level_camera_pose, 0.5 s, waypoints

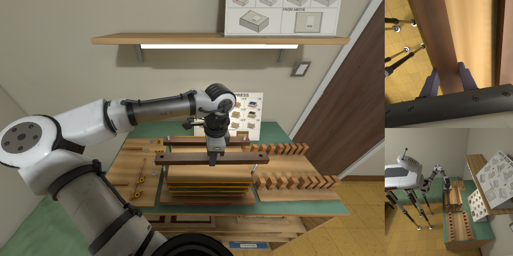R 67 378 302, 1 100 0, 1 0 100, 38. Base. Head 0 39. Camera 613, 0 63 78, 100 0 0
R517594326501600500501500600038 B500500500 E500500

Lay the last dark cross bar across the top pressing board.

R516597325499600500500500600028
